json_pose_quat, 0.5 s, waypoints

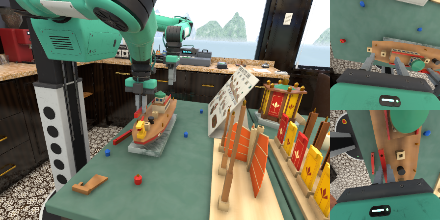R 334 -93 926, 0 -1 -100, 100 3 0, 11. L 402 142 999, 1 0 -100, 2 -100 0, 59. Base. Camera 586 -742 1200, -22 91 -36, 97 25 4
{"right": {"position": [0.334, -0.093, 0.926], "rotation": [0.004, 0.696, 0.718, -0.002], "gripper": 0.011}, "left": {"position": [0.402, 0.142, 0.999], "rotation": [0.001, -1.000, -0.012, -0.005], "gripper": 0.059}, "base": [0.000, 0.000, 0.000]}

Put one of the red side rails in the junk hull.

{"right": {"position": [0.334, -0.089, 0.911], "rotation": [0.004, 0.696, 0.718, 0.001], "gripper": 0.000}}
